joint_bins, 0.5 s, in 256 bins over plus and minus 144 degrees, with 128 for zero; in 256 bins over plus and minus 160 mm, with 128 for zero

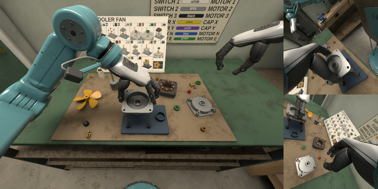R joints 149 71 -114 109 114 -66 -7, 494 -288 202, 0 0 -100, 71 70 0, 30, tips 15 24 124, 23 69 125, 6 69 125. L joints 83 22 -47 116 90 -92 -3, 411 14 141, -2 0 -100, 0 100 0, 91, tips 15 5 124, 24 -101 126, 6 -101 125. Torso joints 189. Base. Head 0 48. Camera 200 0 399, 67 0 -74, 0 -100 0

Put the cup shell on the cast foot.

128 128 128 128 128 128 128 81 128 128 128 128 128 128 128 128 128 125 129 127 129 126 129 127 201 128 128 128 128 128 128 128 128 128 128 128 128 128 128 128
